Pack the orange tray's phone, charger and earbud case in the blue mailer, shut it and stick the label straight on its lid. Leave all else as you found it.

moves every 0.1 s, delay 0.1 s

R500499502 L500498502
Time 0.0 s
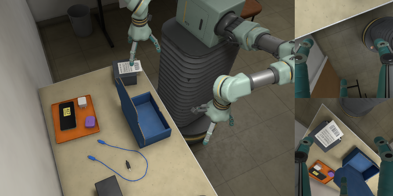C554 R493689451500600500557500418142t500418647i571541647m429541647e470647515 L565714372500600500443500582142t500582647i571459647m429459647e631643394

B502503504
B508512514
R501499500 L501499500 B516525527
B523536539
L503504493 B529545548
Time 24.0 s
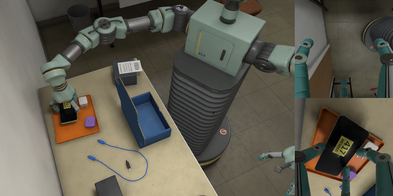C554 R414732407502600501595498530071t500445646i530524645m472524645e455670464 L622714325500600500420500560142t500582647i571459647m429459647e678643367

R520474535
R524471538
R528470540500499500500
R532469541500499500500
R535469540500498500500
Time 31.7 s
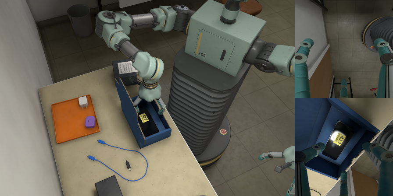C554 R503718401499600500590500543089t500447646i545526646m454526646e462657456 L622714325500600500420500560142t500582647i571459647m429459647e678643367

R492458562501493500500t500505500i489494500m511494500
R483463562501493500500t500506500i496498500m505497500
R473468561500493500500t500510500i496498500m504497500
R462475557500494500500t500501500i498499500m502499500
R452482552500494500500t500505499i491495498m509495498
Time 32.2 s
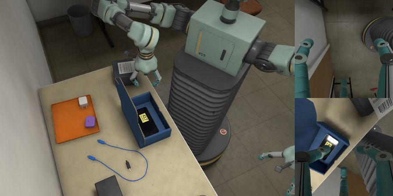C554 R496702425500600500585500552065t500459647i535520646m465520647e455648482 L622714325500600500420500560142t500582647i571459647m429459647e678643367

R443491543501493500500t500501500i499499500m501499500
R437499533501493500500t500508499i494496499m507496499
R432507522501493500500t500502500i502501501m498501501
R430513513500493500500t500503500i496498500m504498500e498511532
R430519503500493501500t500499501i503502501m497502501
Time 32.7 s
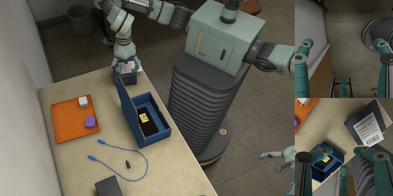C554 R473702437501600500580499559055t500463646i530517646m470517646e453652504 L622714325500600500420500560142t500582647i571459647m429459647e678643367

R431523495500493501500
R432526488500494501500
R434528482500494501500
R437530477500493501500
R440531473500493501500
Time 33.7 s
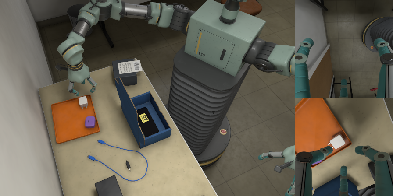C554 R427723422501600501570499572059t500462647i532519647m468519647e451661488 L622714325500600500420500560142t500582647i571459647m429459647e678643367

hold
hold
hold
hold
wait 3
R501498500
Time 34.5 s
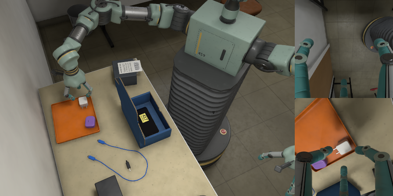C554 R424725419500600500569500573059t500462647i532519647m468519647e451662485 L622714325500600500420500560142t500582647i571459647m429459647e678643367

hold
hold
R501499501
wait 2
R501508502
R502517502
R502524502
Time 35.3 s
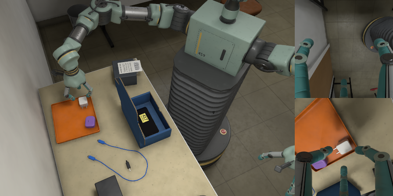C554 R425726419500600500569500573059t500462647i532519647m468519647e450663485 L622714325500600500420500560142t500582647i571459647m429459647e678643367

R501525502
R501523502
R501521501t500505500i496498500m504498500
R501519501m505497500
R501517501t500505500i496498500
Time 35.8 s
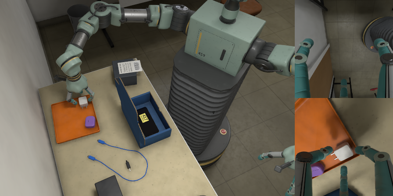C554 R425735419500600500569500573055t500465647i531518647m469518647e450668485 L622714325500600500420500560142t500582647i571459647m429459647e678643367

Rt500505500i496498500m505497500
R501506501t500505500i496498500m505497500
Rt500505500i496497500
Rt500501500i496497500m500499500
R500500502500499500500i496497500
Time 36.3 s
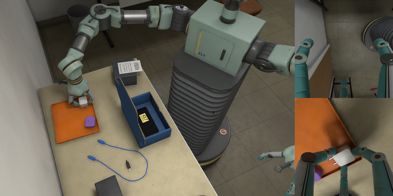C554 R425739419500600500569500573043t500471647i525515647m475515647e449670485 L622714325500600500420500560142t500582647i571459647m429459647e678643367

Rt500505498i496498498m505496498
Rt500511496i491495496m513493495
Rt500515494i486492493m519490492
Rt500515495i485491494m518489492
hold
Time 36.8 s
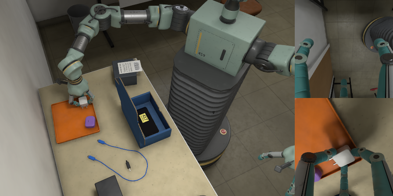C554 R425739420500600500568500573039t500472646i523514646m476515646e449670485 L622714325500600500420500560142t500582647i571459647m429459647e678643367

R501497501
R501491501t500513495
R501484501
R503474505500501500500
R507467511500503500500
R515460522500506500500
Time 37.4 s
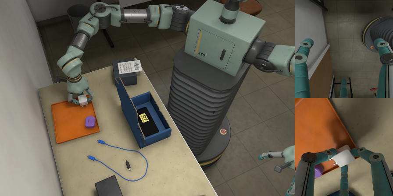C554 R425735420500600500568500573039t500473646i523513646m476515646e450668486 L622714325500600500420500560142t500582647i571459647m429459647e678643367

R524456531500509500500
R534453536500511500500i485492493m516487492
R542452537500512500500
R550453534500512500500
R555455529500512500500
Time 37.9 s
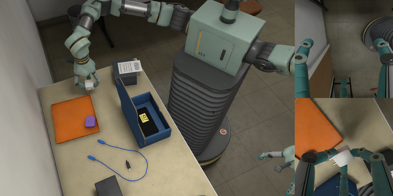C554 R436718431500600500577500564039t500472646i523513646m476514646e450661499 L622714326500600500420500560142t500582647i571459647m429459647e678643367

R561459522500512500500i487493494
R565463514500513499500
R569468506501513499500
R571474498501513499500e504482483
R572481489501513499500e504482470
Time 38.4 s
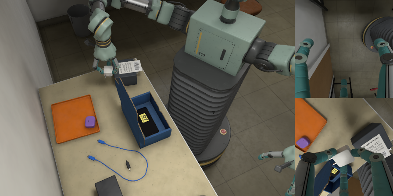C554 R460703438499600500587501550039t500472646i522514646m476514646e452655508 L622714325500600500420500560142t500582647i571459647m429459647e678643367

R571488480500513500500
R568497470500513499500
R563506462500513499500
R554516454500513499500
R544525448500513499500
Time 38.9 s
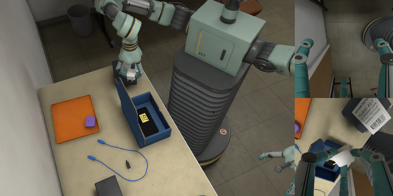C554 R486701427499600500594501534039t500472646i522514646m476514646e454649492 L622714325500600500420500560142t500582647i571459647m429459647e677643367

R532532445500513499500
R521535446499512499500
R512533454499510500500
R506527465499508500500
R502517479
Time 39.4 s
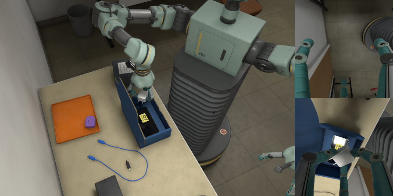C554 R497713407500600501598500519039t500472646i522514646m476514646e457654467 L622714325500600500420500560142t500582647i571459647m429459647e678643367

hold
hold
R500500500
hold
Ri487492494
R500501501
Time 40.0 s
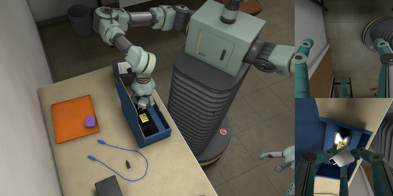C554 R497717403500600500599500516039t500472646i522514646m476514646e459657462 L622714325500600500420500560142t500582647i571459647m429459647e678643367

R500511502
R499523502500501500500
R499536502
R499543501
R500540501
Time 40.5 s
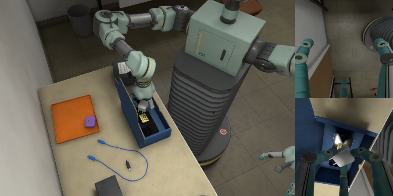C554 R497724403500600501599500515039t500472646i523513646m476514646e458661461 L622714325500600500420500560142t500582647i571459647m429459647e678643367

R500532501
R500524502
R500519502t500511496i491494496m513490494
R500513502t500504499i497498499m504497499
Rt500499500i501500500m499500500
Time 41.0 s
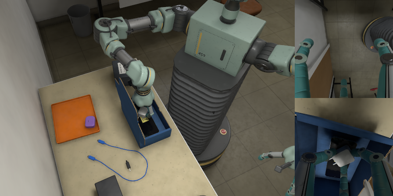C554 R497736403500600501599500515039t500472646i523513646m476514646e457669460 L622714325500600500420500560142t500582647i571459647m429459647e678643367

Rt500498500i502501500m498501500
Rt500497500i503502500m497501500
Rt500496500i503502500m497502500
Rt500494500i505503501m495503500
Rt500496500i505503501m496502500
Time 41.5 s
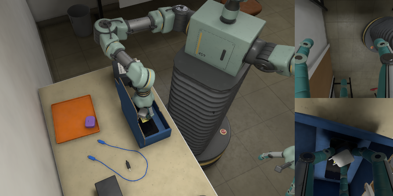C554 R497737403500600500599500515050t500466647i527516646m471517647e457671460 L622714325500600500420500560142t500582647i571459647m429459647e678643367

hold
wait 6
R499498502
hold
hold
hold
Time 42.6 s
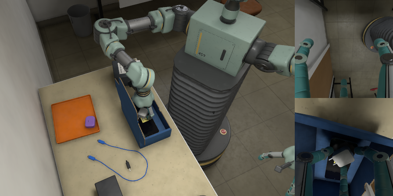C554 R496737403500600501599500515056t500464647i531518647m469518647e457670460 L622714325500600500420500560142t500582647i571459647m429459647e678643367

hold
R500490501
R500480501
R500465502
R500455504
R501445512500498500500
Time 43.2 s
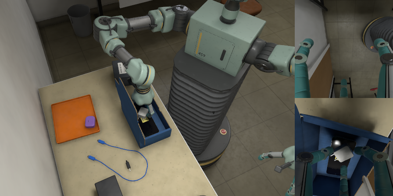C554 R496731403500600500599500515056t500464647i531518647m469518647e457668461 L622714325500600500420500560142t500582647i571459647m429459647e678643367

R502439521500496500500t500496500i504502500m497502500
R501437531500494500500t500494500i505503500m496503500
R498437537500493500500t500495500
R491439541500492500500
R483442541500492500500
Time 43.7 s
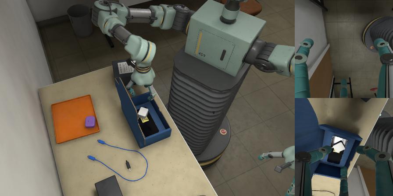C554 R496706413500600500598500522066t500459647i535520647m465520647e457651472 L622714325500600500420500560142t500582647i571459647m429459647e678643367

R472447540500491500500m499500500
R462452536500491500500
R451462531501492499500
R441473524501492500500
R434487514500492500500
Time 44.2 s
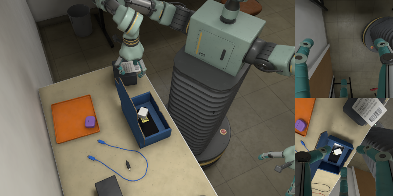C554 R481689426500600500594500533066t500459647i535521647m464520647e456643491 L622714325500600500420500560142t500582647i571459647m429459647e678643367

R431499504500492500500
R432511494500491500500
R435521486500491501500
R440529478500491501500
R446536472500492501500
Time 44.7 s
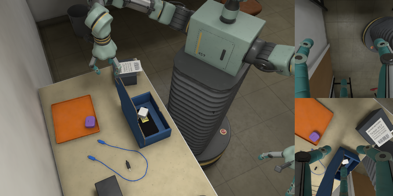C554 R458691425501600500591499542066t500459647i535521647m464520647e455645495 L622714325500600500420500560142t500582647i571459647m429459647e678643367

R454540466500492501500
R461544462500492501500
R468546458500492501500
R475548455499492501500
R483548453499492501500
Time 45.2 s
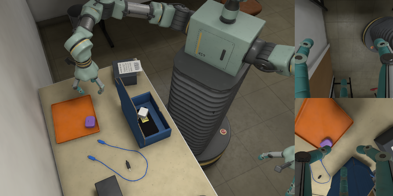C554 R440709409501600501585499553066t500459647i535521647m464520647e454654478 L622714325500600500420500560142t500582647i571459647m429459647e678643367

R489546454499493501500
R494539460499494501500
R497530469499495501500
R499518481
hold
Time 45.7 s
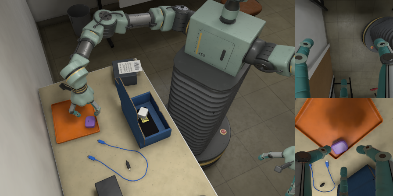C554 R437723394500600501581500559066t500459647i535521647m464520647e457662463 L622714325500600500420500560142t500582647i571459647m429459647e678643367

hold
hold
hold
hold
R500509501500501499500
R500518501500502499500
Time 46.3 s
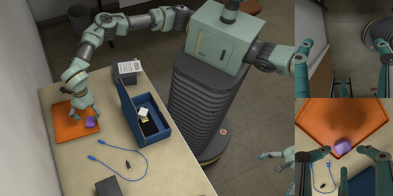C554 R437725393499600500580500560066t500459647i535521647m464520647e458664461 L622714325500600500420500560142t500582647i571459647m429459647e678643367

R501524501
R501525501500502500500
R500523502
R500521502t500504500i496498500m504498500
R500519502t500505500i496497500
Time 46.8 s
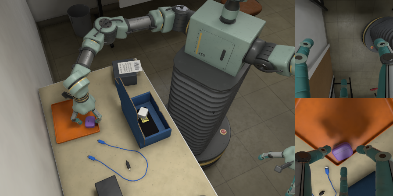C554 R437734393500600500581500558066t500459647i535521647m464520647e457668460 L622714325500600500420500560142t500582647i571459647m429459647e678643367

R501517502t500505500i496497500m505497500
R501512502t500505500i496497500m505497500
Rt500505500i495497500m505497500
Rt500505500i495498500m505497500
Rt500502500i495498500m502499500
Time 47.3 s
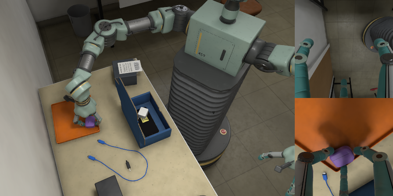C554 R437739393500600500582500558050t500467647i528516647m471517647e456672460 L622714325500600500420500560142t500582647i571459647m429459647e678643367

Rt500500499i495497500m500500499
Rt500502499i499499499m502498499
Rt500507498i494496497m509495497
R500499501t500513497i488493495m515491495
Rt500515495i484491493m519489493
Rm517489493
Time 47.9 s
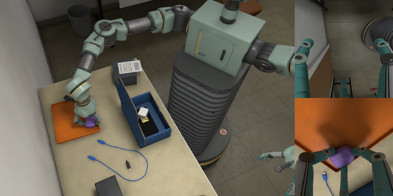C554 R437740393500600500582500558046t500469646i526515646m473517646e456672460 L622714325500600500420500560142t500582647i571459647m429459647e678643367

R500498501
R500492502t500513496m516488493
R500484502
R500475505
R499467511
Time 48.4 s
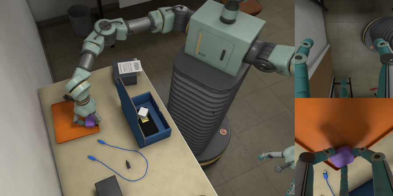C554 R437736393500600500582500558045t500469646i525514646m473516646e457670461 L622714325500600500420500560142t500582647i571459647m429459647e678643367

R497460523500501500500
R496455535500502500500
R499452545500503499500
R503451552500503499500
R511451555500503499500
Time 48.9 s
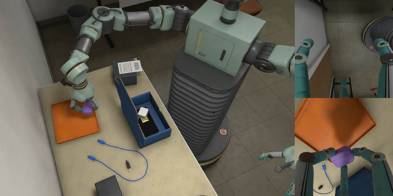C554 R436720405500600500583500556045t500469646i525514646m473516646e454660474 L622714325500600500420500560142t500582647i571459647m429459647e678643367

R518453556500503500500
R526456555500503500500
R533459553500503500500
R540463550501503500500
R547467546501503499500e504485541
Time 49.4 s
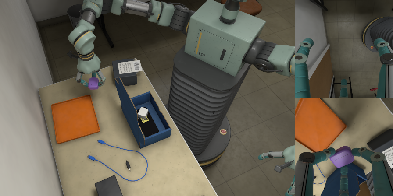C554 R444705424500600499585501553045t500469646i525514646m473516646e452653492 L622714325500600500420500560142t500582647i571459647m429459647e678643367

R555472540501503499500i485493494m516487493
R562477532500503499500
R568485519500503500500
R570492507500503500500
R569501491501503500500
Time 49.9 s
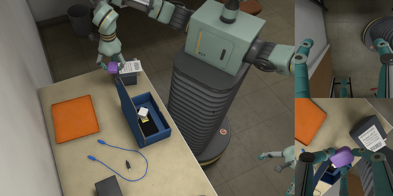C554 R469695436500600499587501549045t500469646i524515645m473516646e454648504 L622714326500600500420500560142t500582647i571459647m429459647e678643367

R565509477501503499500
R559516465501503499500
R553520456500503499500
R545523449500503499500
R539525444499503499500e513508430
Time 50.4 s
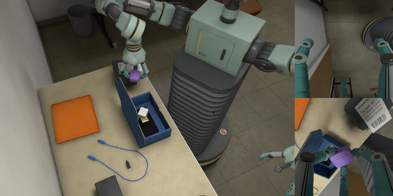C554 R489700425500600501589500546045t500469646i524515645m473516646e455647488 L622714325500600500420500560142t500582647i571459647m429459647e677643367

R533527441499503499500t500514495i486492495e517510431
R529528440499503499500
R524528440
R520527442499503500500
R515523450
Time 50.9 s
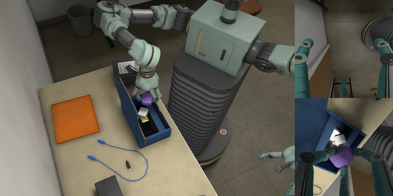C554 R502712399501600501591499542045t500469646i524514646m473516646e462652457 L622714325500600500420500560142t500582647i571459647m429459647e678643367

R511517461499502500500
R506510476
hold
hold
hold
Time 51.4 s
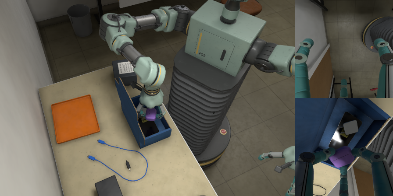C554 R505717389501600500592499540045t500469646i524514646m473516646e467655448 L622714325500600500420500560142t500582647i571459647m429459647e678643367

hold
hold
R500511501
R500524502
R500538502
R500544502
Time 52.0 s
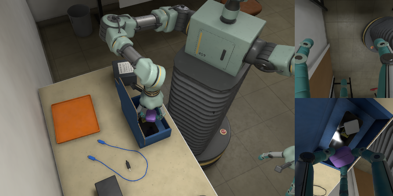C554 R505719388500600500591500540045t500469646i524514646m473516646e466657448 L622714325500600500420500560142t500582647i571459647m429459647e678643367

R500540502
R501532502
R500524502
R500520502t500511496i490494496m513490495
R500513502t500504499i497498499m504497499
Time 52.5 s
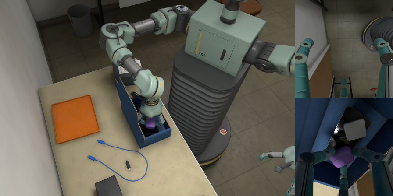C554 R505734389501600500591499540045t500469646i524514646m473516646e465666446 L622714325500600500420500560142t500582647i571459647m429459647e678643367

Rt500499500i501500500m499500500
Rt500498500i502501500m498501500
Rt500497500i503502500m498501500
R500499501t500496500i503502500m497502500
Rt500493500i508504500m494504500
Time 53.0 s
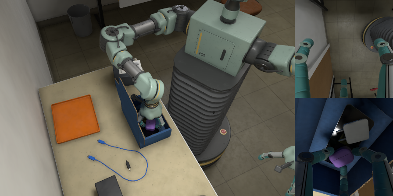C554 R505738389501600500592499540050t500466646i526516646m470517647e465669446 L622714325500600500420500560142t500582647i571459647m429459647e678643367

Rt500495500i507504500m495503500
hold
hold
hold
hold
R500491501
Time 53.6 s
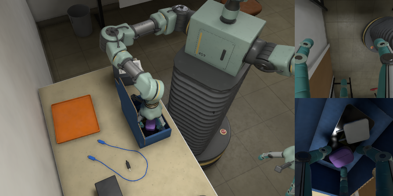C554 R505738389501600500592499540064t500460647i534520646m465520647e465669446 L622714325500600500420500560142t500582647i571459647m429459647e678643367

R500482501
R500471501
R501463502
R504456504
R508453505
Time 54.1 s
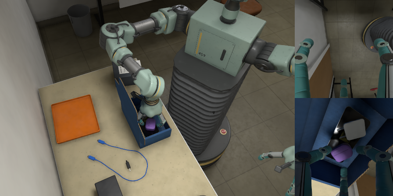C554 R505731389500600500591500540065t500460647i535520646m465520647e465664447 L622714325500600500420500560142t500582647i571459647m429459647e678643367

R510458506
R509466506
R506479505
hold
R501495502
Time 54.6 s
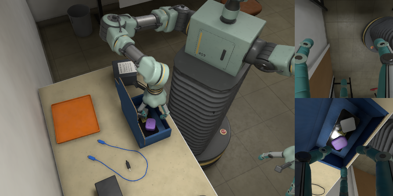C554 R508716390500600500592500540065t500460647i535520646m465520647e467655448 L622714325500600500420500560142t500582647i571459647m429459647e678643367

hold
hold
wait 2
B499500495
B497501485
B494501473
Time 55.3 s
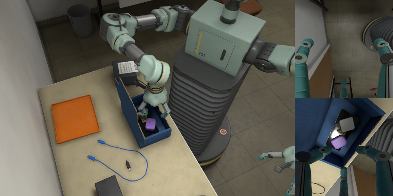C554 R508715391501600500592499539065t500460647i535520646m465520647e467655450 L621714325500600500420500560142t500582647i571459647m429459647e676643366

B491502463
B489502453
B488503444
B486503436
B484504430
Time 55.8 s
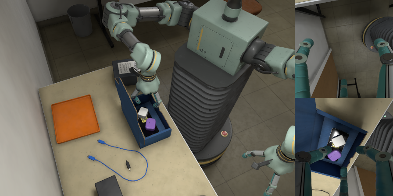C554 R501715407500600500597500526065t500460647i535520646m465520647e469655470 L603714325500600500430500571142t500582647i571459647m429459647e665643358

B483504425
B483504422
B482504420
B482505419
B482505420
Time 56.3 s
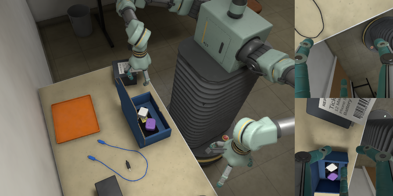C554 R493715439501600500600499499065t500460647i535520646m465520647e480655508 L569714332500600500452500588142t500582647i571459647m429459647e637643347

B483504422
B484504427
B485504433
B487503440
B489502448
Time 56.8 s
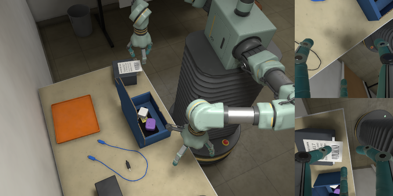C554 R495715474500600500595499469065t500460647i535520646m465520647e505655547 L536714350500600500480500598142t500582647i571459647m429459647e603643344

B490502457
B492502467
B495501478
B498500490
hold
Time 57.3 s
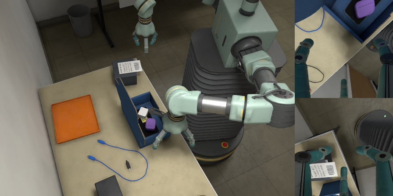C554 R499715489500600500590500457065t500460647i535520646m465520647e516655558 L524714361500600500493500600142t500582647i571459647m429459647e592643346

hold
hold
hold
R495497493499494503500t500502500i499499501m502499500 L503489509500496504500t500498500i498501500m502501500
R488495485497489506500t500505500i496498501m504497500 L502480517500492507500t500490500i491505500m509505500
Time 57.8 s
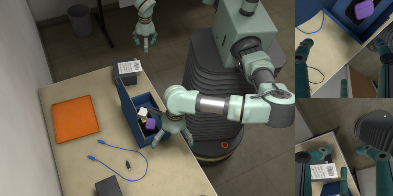C554 R499715489500600500590499457065t500460647i535520646m465520647e516655558 L524714361500600500493500600142t500582647i571459647m429459647e592643346

R480492477496483509500m504497500 L500468526500488511500t500488500i490506500m510506500
R477490473495480511500t500505500i495497500m504497500 L497460530500485514500t500489500i490506500m510506500
R474488472495478512500i495497499m505497499 L492454531500483516500t500493500i491505500m509505500
R473488472495477512500i498499500m502499500 L487451529500481517500t500494500i490506500m510506500
R472486473495477513500 L481450525500481517500t500495500i490506500m510506500
